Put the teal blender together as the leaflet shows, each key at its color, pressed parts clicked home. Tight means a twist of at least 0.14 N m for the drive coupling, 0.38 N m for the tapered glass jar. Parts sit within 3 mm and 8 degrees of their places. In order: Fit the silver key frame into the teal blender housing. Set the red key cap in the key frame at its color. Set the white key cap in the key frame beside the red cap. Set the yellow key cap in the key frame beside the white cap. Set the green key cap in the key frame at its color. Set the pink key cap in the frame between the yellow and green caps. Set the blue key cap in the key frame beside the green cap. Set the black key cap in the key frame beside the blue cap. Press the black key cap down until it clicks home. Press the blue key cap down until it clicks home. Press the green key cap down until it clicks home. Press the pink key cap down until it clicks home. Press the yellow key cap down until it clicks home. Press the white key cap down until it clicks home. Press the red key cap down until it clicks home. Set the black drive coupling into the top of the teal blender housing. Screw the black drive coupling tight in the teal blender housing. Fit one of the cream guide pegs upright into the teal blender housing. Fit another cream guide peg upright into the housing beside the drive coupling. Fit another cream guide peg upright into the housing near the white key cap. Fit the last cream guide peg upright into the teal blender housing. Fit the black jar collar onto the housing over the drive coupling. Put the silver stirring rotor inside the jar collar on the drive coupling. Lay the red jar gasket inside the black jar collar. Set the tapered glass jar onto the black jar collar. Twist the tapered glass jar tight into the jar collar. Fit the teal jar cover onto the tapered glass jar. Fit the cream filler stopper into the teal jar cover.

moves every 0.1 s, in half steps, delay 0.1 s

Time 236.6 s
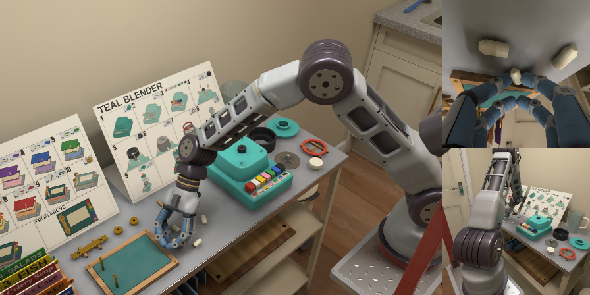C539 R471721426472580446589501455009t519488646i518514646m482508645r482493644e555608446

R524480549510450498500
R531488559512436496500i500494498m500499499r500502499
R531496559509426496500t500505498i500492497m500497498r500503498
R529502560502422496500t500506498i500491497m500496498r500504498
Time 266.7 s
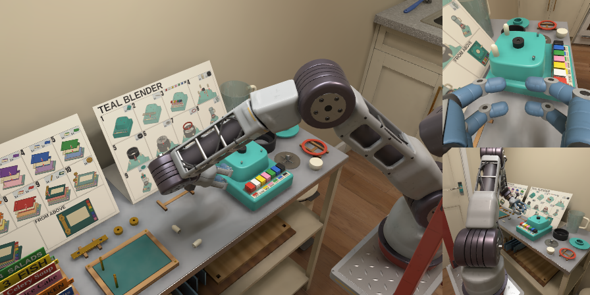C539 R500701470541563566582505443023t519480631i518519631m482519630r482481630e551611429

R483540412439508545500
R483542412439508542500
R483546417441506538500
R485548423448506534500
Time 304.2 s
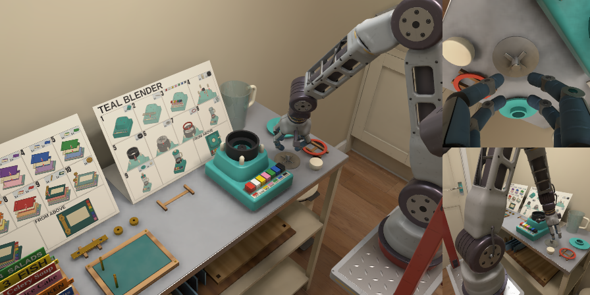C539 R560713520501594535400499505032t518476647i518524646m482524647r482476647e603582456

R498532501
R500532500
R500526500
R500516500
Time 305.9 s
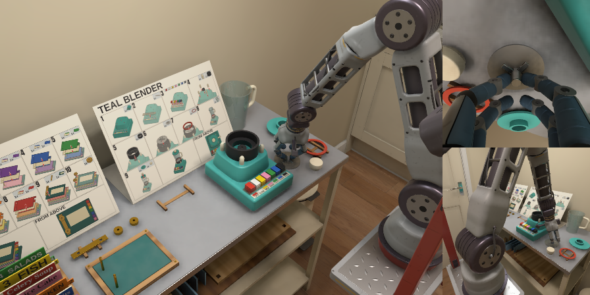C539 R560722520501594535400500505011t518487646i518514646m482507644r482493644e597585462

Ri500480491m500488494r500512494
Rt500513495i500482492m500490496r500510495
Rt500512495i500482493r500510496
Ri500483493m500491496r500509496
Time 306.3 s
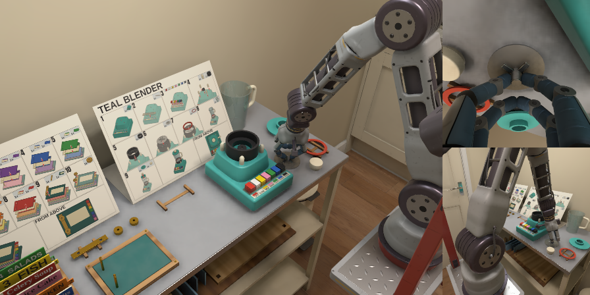C539 R560722520501594535400500505010t518487646i518514646m482506643r482495643e597585462

R500492500t500511496i500484494m500492497r500508497
R500476500t500509496i500486494m500494497r500506497
R499448498t500509497i500487495m500495498r500505498
R496420498t500507497i500489496m500497499r500504498
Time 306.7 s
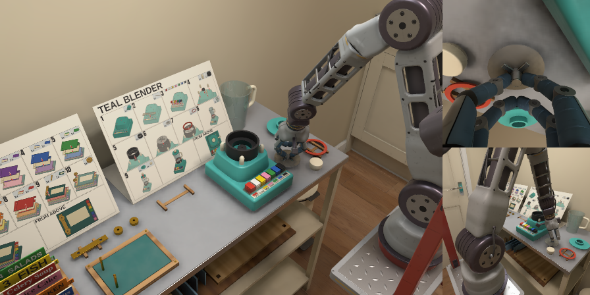C539 R559716520501594535400499505010t518487646i518514646m482506644r482494644e601583458

R487400495501502497500i500490496m500498499r500502499
R474396491t500506498i500491497m500499500
R460400481500504500500i500492497r500501500
R447408476m500499500
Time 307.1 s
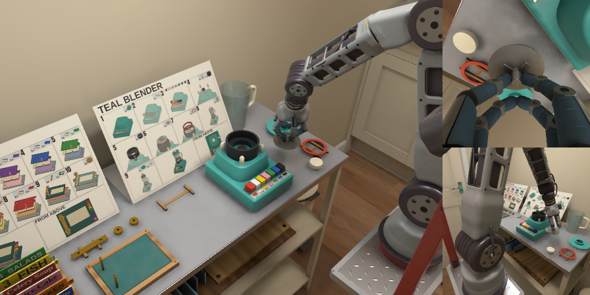C539 R554695518502593535400500507011t518487647i518514646m482507644r482494644e610578448

R431424470500504500500t500505498i500493498m500499500r500501500
R416442463i500494498m500501500r500499500
R408462459499502498500t500504498i500495498
R406478456500502500500t500503499m500502501r500498501
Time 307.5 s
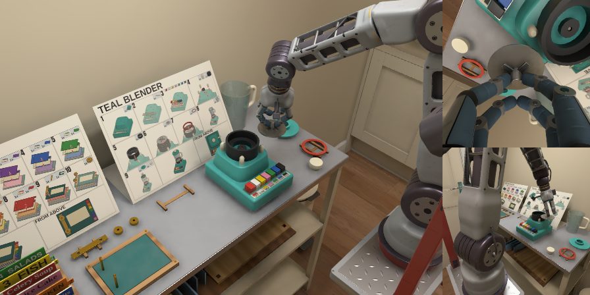C539 R540682511503593535400500509012t518487647i518514647m482508645r482493645e609578445

R414496460
R428508467498502501500t500505498i500492497m500498499r500502499
R450516477498502501500m500498499r500502499
R469514487i500494498m500499499r500501499
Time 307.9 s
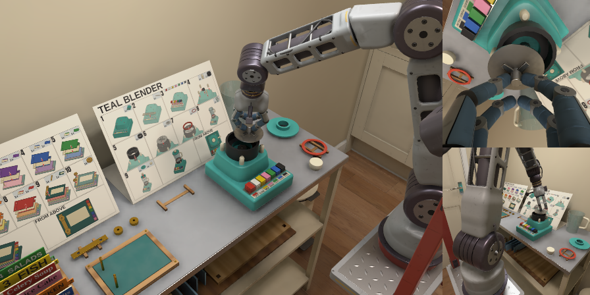C539 R522682502504594535401501511012t518486647i518514646m482508644r482493645e596582446

R485510493i500493498
Ri500492497m500499499r500501499
Rt500506498i500491497m500498499r500502499
Ri500490496m500497499r500503499
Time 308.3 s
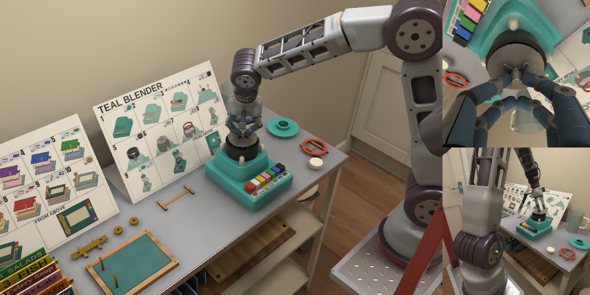C539 R520684502504594535401500510012t518487647i518514647m482508644r482493644e595582446

Rt500507497i500489496m500496499r500504499
R499502503i500490496m500497499r500503499
R501506504501502502500m500498499r500502499
R502508503502504503500t500506498i500491497
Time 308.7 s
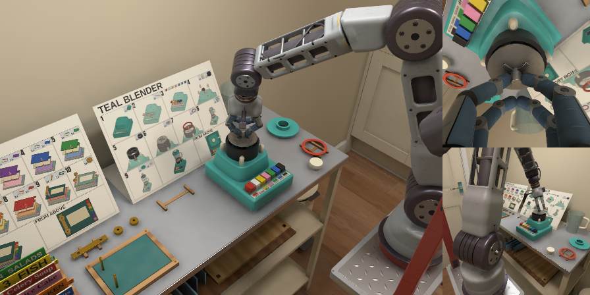C539 R520684502503594535401500511011t518487646i518514646m482507644r482494644e595582446

R501508502i500492497m500499500r500501500
R500508500
R500510500
R500510500t500505498i500493497r500501499
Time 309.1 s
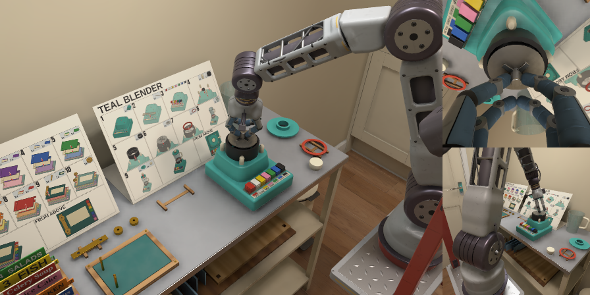C539 R520686502503593536401498512011t518487647i518514647m482507644r482493644e594583446

R500514500t500504498i500494498m500501500r500499500
R502516499
R502518499
R500516500t500506498i500491497m500498499r500502499
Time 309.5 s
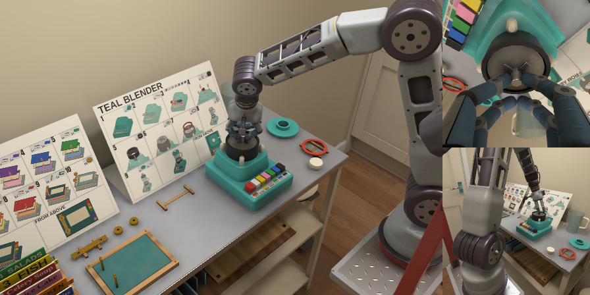C539 R521690502503593536401498512012t518486646i518514647m482508644r482492644e593583447

R500514500t500508497i500489496m500495498r500505498
R500510500i500488495m500494498r500506498
R500506500t500508497
Ri500489496m500496499r500504499
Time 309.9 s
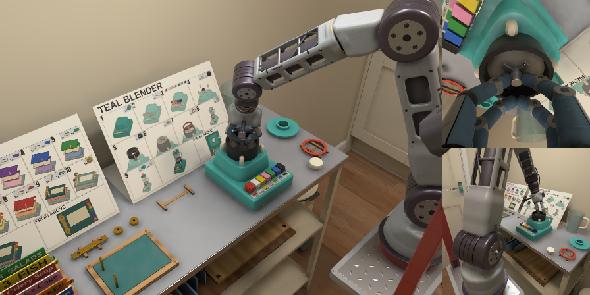C539 R520692502503593536401499512011t518487646i518514646m482507644r482494644e592584447

R500500500
Rt500506498i500491497m500498499r500502499
Ri500492497m500499499r500501499
Rt500505499i500493498m500500499r500500499
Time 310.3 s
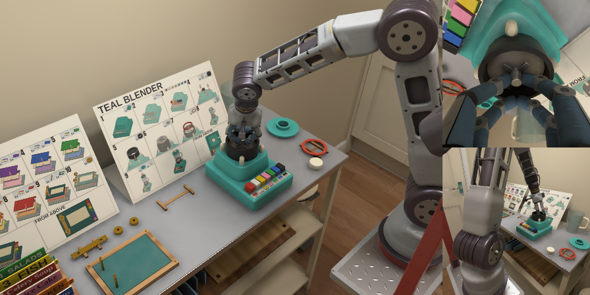C539 R520692502503593536401498512011t518487647i518514647m482507644r482493644e591584447

R500500500t500503499i500496499m500499500r500501500
Rt500500499i500499500m500499500r500501500
Rt500500499i500500499m500500501r500500501
Rt500499500i500501500m500501500r500499500
Rt500499500
Rt500499500i500501500m500502500r500498500
Rt500495500i500505500m500505500r500495500
Rt500496500m500508501r500491501
Ri500503500m500508501r500491501
hold
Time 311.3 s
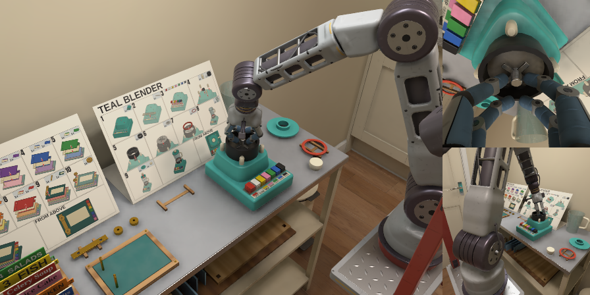C539 R520692502503593536401498512023t518481647i518520647m482514645r482486645e592584448

R500490500i500499500m500504501r500496501
R500474500
R518468505497516507500
R550480516493546522500
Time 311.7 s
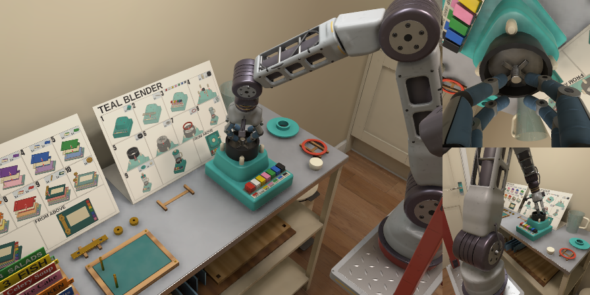C539 R521689502503593536401498513022t518481647i518519647m482519646r482481646e594583447

R572498523490572531500
R575512524485586535500
R568518521482592534500
R564516522481594533500
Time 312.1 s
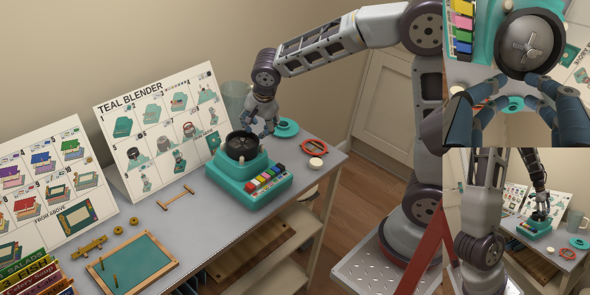C539 R533689506499596528419483556022t518481647i518519647m482519646r482481646e603580447

R558518521481594528500
R557518519478594525500
R553518517477594523500
R553518517476596522500
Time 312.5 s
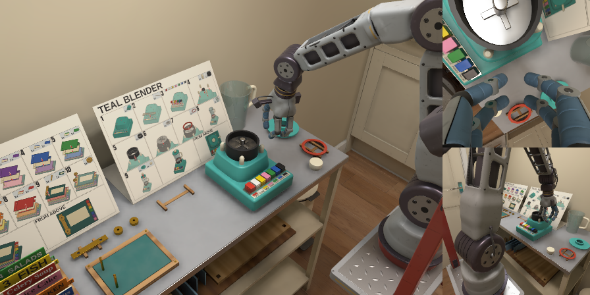C539 R546693510493598516480483596022t518481647i518519647m482519646r482481646e609579449

R553520517474596518500
R551518518473596514500
R550520516471594511500
R550520516470594509500
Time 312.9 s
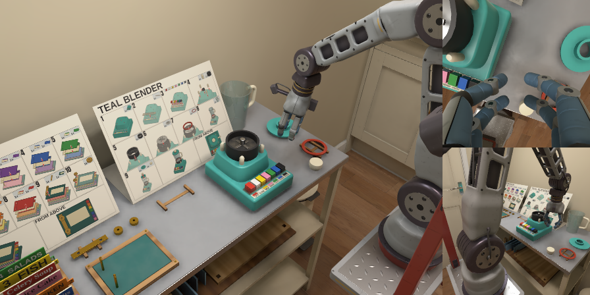C539 R558697514486599503558506581022t518481647i518519647m482519646r482481646e614579453

R550522516467594506500
R553522517467594501500
R554524518466594500500
R556526517463594496500
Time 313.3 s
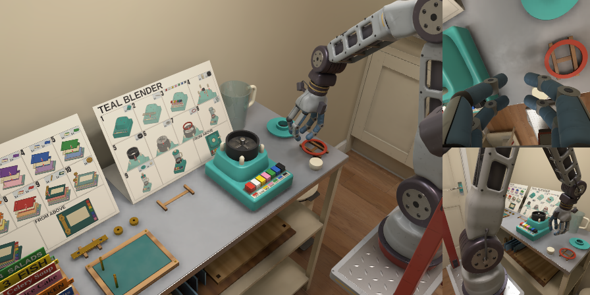C539 R568701517480598492593521530022t518481647i518519647m482519646r482481646e615580458

R559530518464592493500
R560534519463588492500
R556538517464578491500
R549538515470564489500
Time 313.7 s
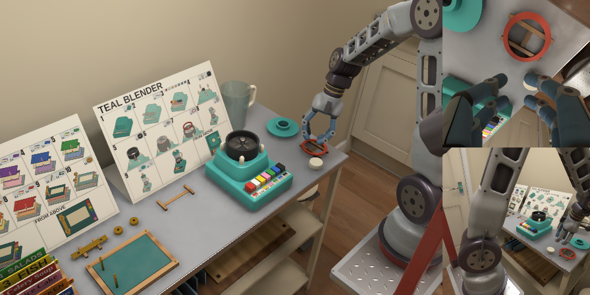C539 R581708521473594479586514451022t518481647i518519647m482519646r482481646e618584471

R535532512479546490500
R519526506487528495500
R508516502493514497500
R504508499
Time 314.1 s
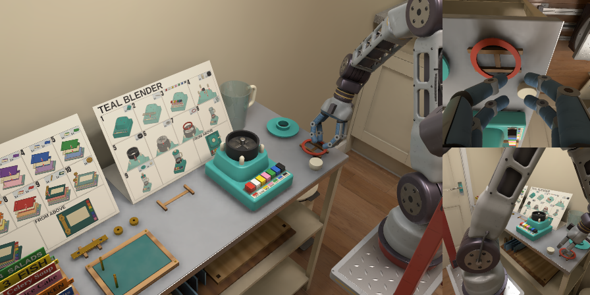C539 R588715523471592474568501427022t518481647i518519647m482519646r482481646e619587478

hold
R500500500
hold
R499502498
R499508498
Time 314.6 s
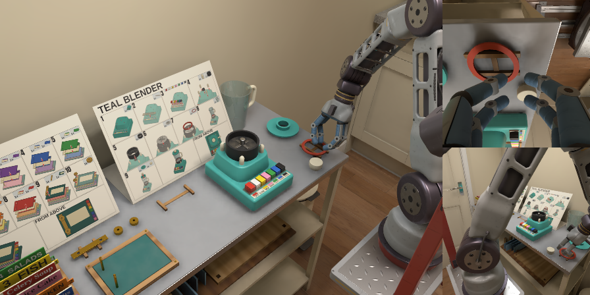C539 R588715523471592474567500426022t518481647i518519647m482519646r482481646e620587478

R498518497
R498528497
R501530497
R499526498
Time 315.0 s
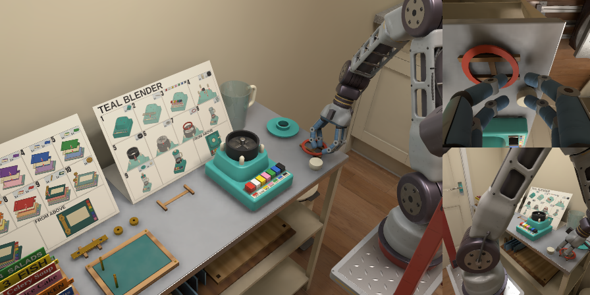C539 R588720522471592474568500426022t518481647i518519647m482519646r482481646e619589481

R500520500
R500514500
R500508500
hold
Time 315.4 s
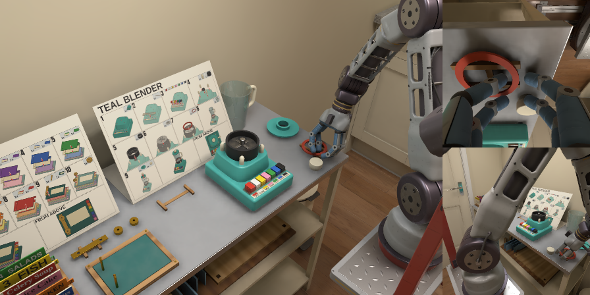C539 R588724522471592474567500426022t518481647i518519647m482519646r482481646e618590484

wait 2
Rt500504500i500496500m500497500r500503500
Rt500505500i500494500m500496500r500504500
Rt500505500m500496500r500505500
Rt500505500i500494500m500496500r500505500
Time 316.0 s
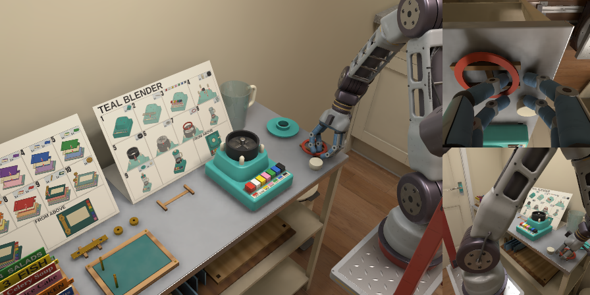C539 R588724522471592474567500426016t518484647i518516647m482517646r482483646e618590484

Rt500505500m500496500r500505500
Rm500496500r500504500
Rt500503499i500495498m500496499r500504499
Rt500507497i500488495m500490496r500510496
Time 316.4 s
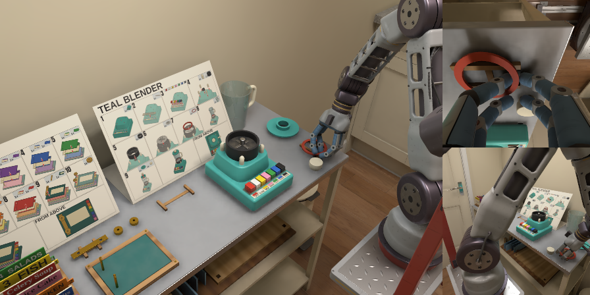C539 R588724522471592474567500426006t518489647i518512647m482512646r482489646e618590484

Rt500511495i500482492m500486493r500514493
Rt500509495i500485493m500490495r500510495
Rt500509496i500487495m500493497r500507497
Ri500488495m500494498
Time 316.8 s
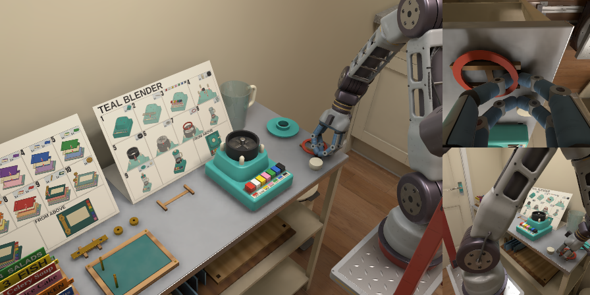C539 R588724522471592474567500426003t518490646i518509646m482506644r482495644e618590484

Rt500510496i500486494m500492497r500508497
R500490500
R500472500t500509496i500487494r500507497
R493446497505490497500t500508497i500488495m500494497r500506497
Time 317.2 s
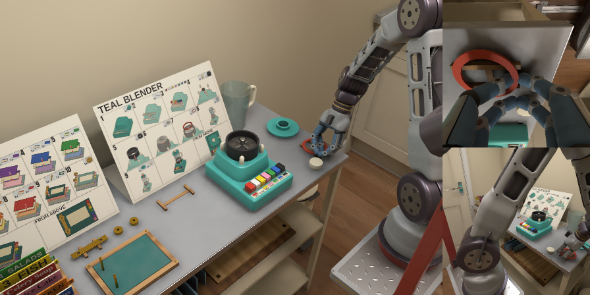C539 R588723522471592474567500426003t518490646i518509646m482506644r482495644e618590483

R481418494509474492500i500489496m500495498r500505498
R463402489514458488500t500507497i500490496m500496498r500504498
R444404483514446485500i500491496
R428414477513436484500t500506498i500492497m500498499r500502499
